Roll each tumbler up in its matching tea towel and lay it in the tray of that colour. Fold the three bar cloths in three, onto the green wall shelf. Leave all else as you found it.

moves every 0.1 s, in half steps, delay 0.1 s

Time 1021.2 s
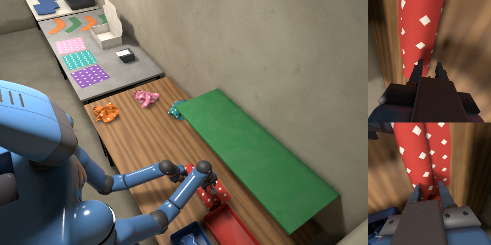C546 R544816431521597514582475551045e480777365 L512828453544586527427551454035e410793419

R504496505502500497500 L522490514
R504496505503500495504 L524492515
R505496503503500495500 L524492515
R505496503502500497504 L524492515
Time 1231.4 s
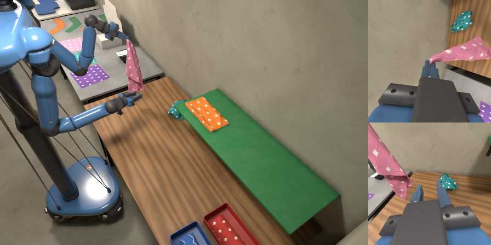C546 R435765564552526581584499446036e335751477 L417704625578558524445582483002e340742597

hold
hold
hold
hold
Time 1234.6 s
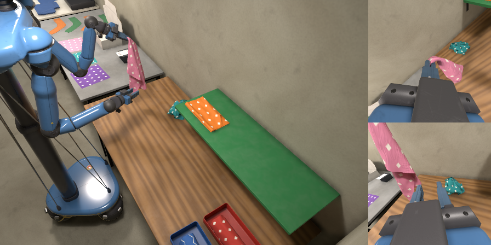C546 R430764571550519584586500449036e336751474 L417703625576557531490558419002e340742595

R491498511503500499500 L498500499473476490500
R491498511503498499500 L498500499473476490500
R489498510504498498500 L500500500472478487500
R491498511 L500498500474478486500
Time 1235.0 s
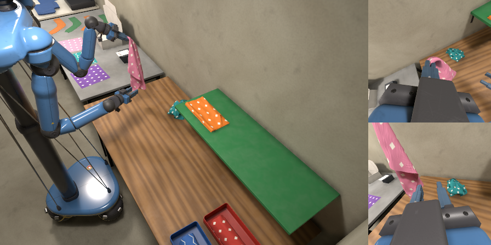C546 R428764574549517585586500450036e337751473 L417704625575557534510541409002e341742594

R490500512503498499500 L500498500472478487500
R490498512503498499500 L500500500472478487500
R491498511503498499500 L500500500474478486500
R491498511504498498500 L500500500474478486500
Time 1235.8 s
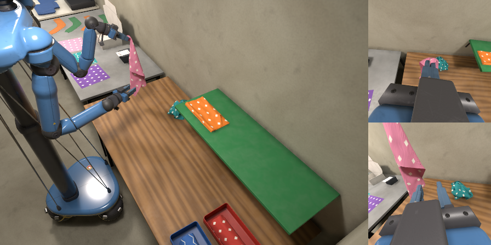C546 R424764579548512587587500451036e338751472 L417703625574557536546497411002e341742593

R491498511503498499500 L500498500474478486500
R491498511 L500498500472478487500
R490500512503500499500 L500500500472478487500
R491498511504500498500 L500500500474478486500
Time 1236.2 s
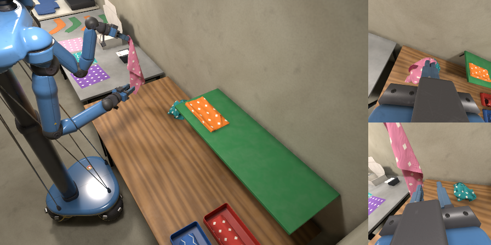C546 R421763581547510588588501453036e339751472 L418703625573557537559474423002e341742593

R489498510504498498500 L500500500474478486500
R489498510 L498500499474478486500
R491498511501498498497 L498498499474478486500
R491498511504498498497 L500498500474478486500
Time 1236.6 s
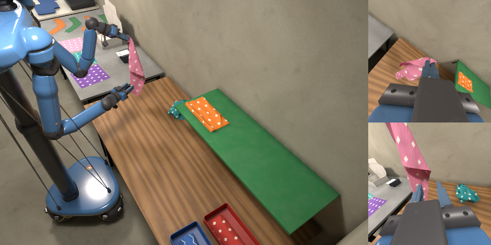C546 R419763584547507588588501453036e340751471 L417704625573557538567453442002e341742593

R491500511 L500500500472480487500
R491500511503498499500 L500500500472480487500
R491498511 L499498502474478486500
R491498511502498497500 L500498500472478485500
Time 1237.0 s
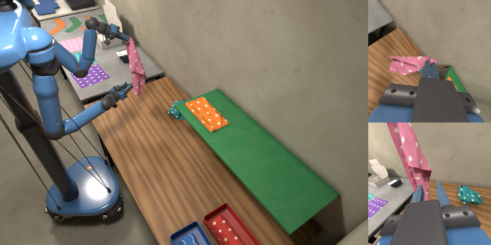C546 R417763586546505589589501454033e342751471 L417704625573558537569437464002e342742593

R491498511504498498500 L498500499472478485500
R490498512 L498500499474478486500
R490498512503498499500 L500500500474480486500
R491498511504498498500 L500498500474480486500
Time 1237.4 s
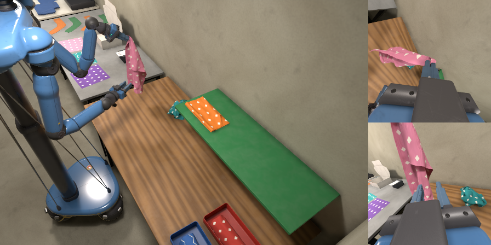C546 R415763589545503589590501455033e343752472 L417704625573557538565424490002e341742593

R492498509 L500498500474480486500
R493498507501500498500 L500500500479482489500
R494500506501500498500 L500500500485488493500
R496500502 L498500499493494496500
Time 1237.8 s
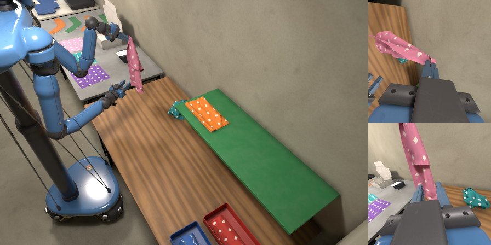C546 R414762591544501590590500456033e344752472 L417704625573557538557419514002e341742593

hold
hold
L500498500
hold
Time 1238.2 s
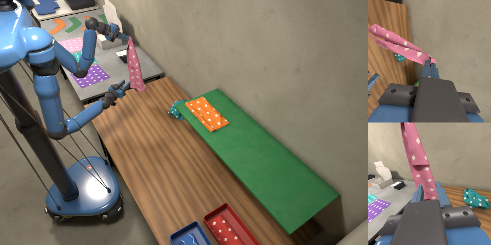C546 R413762591544500590590500456033e344752472 L417704625573557538555418518002e341742593

hold
hold
hold
hold
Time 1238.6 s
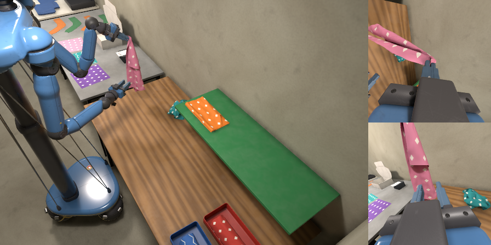C546 R413762591544500590590500456033e344752472 L417704625573557538555418518002e341742593

hold
hold
hold
hold
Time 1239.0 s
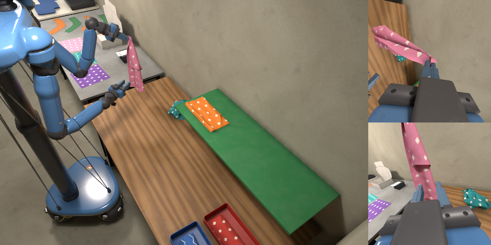C546 R413762591544500590590500456033e344752472 L417704625573557538555418518002e341742593

hold
hold
hold
hold
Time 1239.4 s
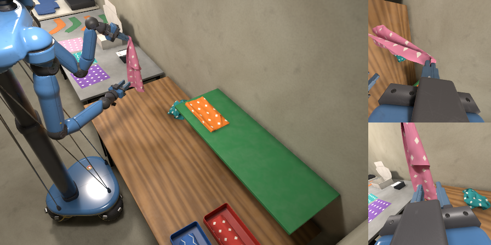C546 R413762591544500590590500456033e344752472 L417704625573557538555418518002e341742593

hold
hold
hold
hold
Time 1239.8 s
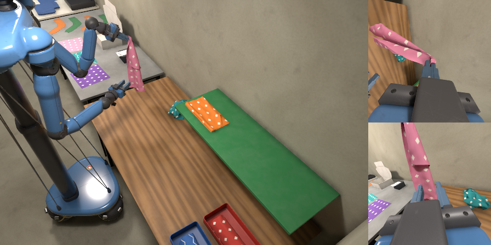C546 R413762591544500590590500456033e344752472 L417704625573557538555418518002e341742593

hold
hold
hold
hold
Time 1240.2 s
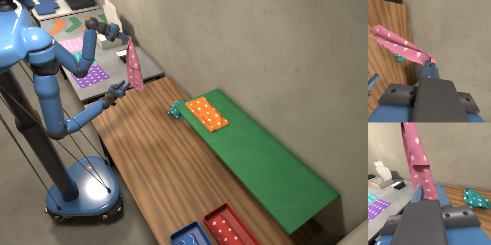C546 R413762591544500590590500456033e344752472 L417704625573557538555418518002e341742593

hold
hold
hold
hold
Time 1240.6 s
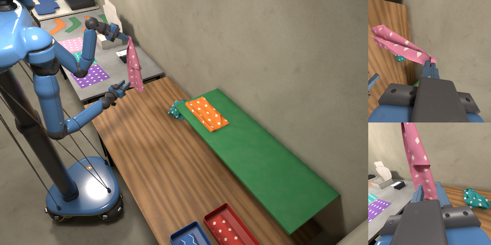C546 R413762591544500590590500456033e344752472 L417704625573557538555418518002e341742593

hold
hold
hold
hold
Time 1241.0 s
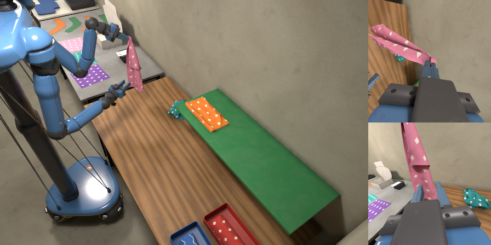C546 R413762591544500590590500456033e344752472 L417704625573557538555418518002e341742593

hold
hold
hold
hold
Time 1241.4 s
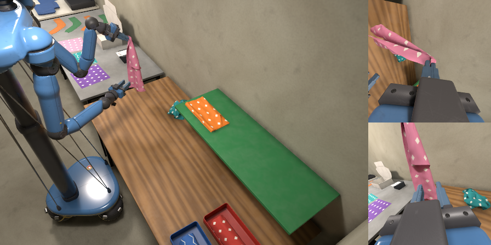C546 R413762591544500590590500456033e344752472 L417704625573557538555418518002e341742593

hold
hold
hold
hold
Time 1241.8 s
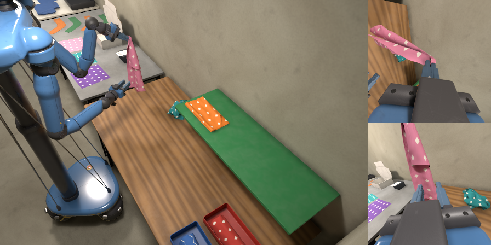C546 R413762591544500590590500456033e344752472 L417704625573557538555418518002e341742593

hold
hold
hold
hold
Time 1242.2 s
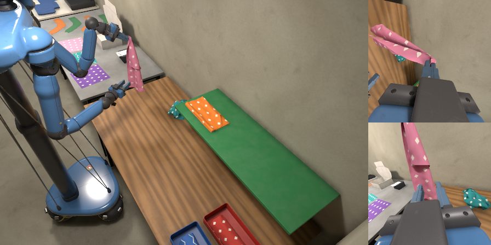C546 R413762591544500590590500456033e344752472 L417704625573557538555418518002e341742593

hold
hold
R498500499499500502500 L503498495
R498502499496498502500 L507496488
R497504501493498503500 L507494485
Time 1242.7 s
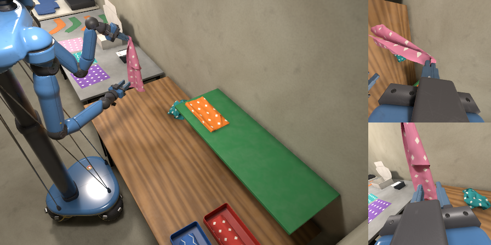C546 R413763591544501590590500456033e344752472 L418703624573557538555418518002e341742592

R498506499491500504500 L506494487501500498500
R498506499490500505500 L506496490
R498508499490500505500 L505496492
R499510497490500505500 L506496490
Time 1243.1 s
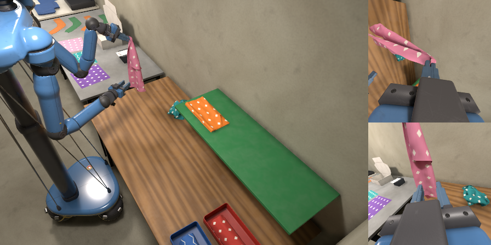C546 R413764591543507590590500457033e344752472 L419703622573556538554418518002e343741591

R498514496485502509500 L510494485499500497500
R498520496479504511500 L514492478
R499524494479510511500 L515492476501500498500
R499524494485516509500 L514492478501500498500
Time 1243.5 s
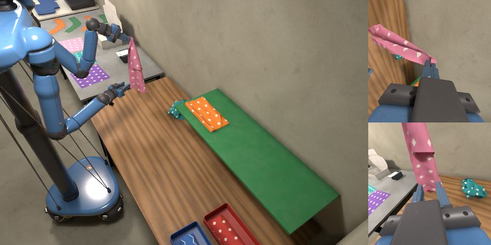C546 R412767591543520588590500456033e344752471 L421701618574556538553417518002e344741589

R498526496486518510500 L512492477501500498500
R499528497485518509500 L512490477502500497500
R502528497489522507500 L515490476
R504526498496524502500 L514490478499500497500
